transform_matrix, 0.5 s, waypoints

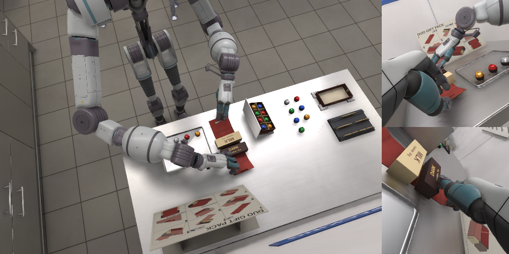R 772 8 11, 37 8 -93, 30 93 19, 0, tips 81 119 98, 33 100 129, 7 105 137. L 522 136 52, 33 -37 -87, -84 32 -45, 15, tips 20 -43 152, 30 -78 154, 6 -78 154. Camera 1007 -185 1218, -38 13 -91, 45 89 -6
right matrix: -0.880 0.301 0.367 0.772 0.350 0.934 0.075 0.008 -0.320 0.195 -0.927 0.011; gripper: 0.000; thumb: 0.081 0.119 0.098; index: 0.033 0.100 0.129; middle: 0.007 0.105 0.137
left matrix: -0.438 -0.837 0.327 0.522 -0.875 0.315 -0.366 0.136 0.204 -0.447 -0.871 0.052; gripper: 0.015; thumb: 0.020 -0.043 0.152; index: 0.030 -0.078 0.154; middle: 0.006 -0.078 0.154

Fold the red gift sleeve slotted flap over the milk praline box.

right matrix: -0.874 0.292 0.389 0.773 0.329 0.944 0.029 0.006 -0.359 0.153 -0.921 0.000; thumb: 0.096 0.104 0.105; index: 0.033 0.101 0.130
left matrix: -0.433 -0.812 0.392 0.521 -0.879 0.283 -0.385 0.138 0.202 -0.511 -0.836 0.032; gripper: 0.020; thumb: 0.021 -0.038 0.153; index: 0.030 -0.079 0.155
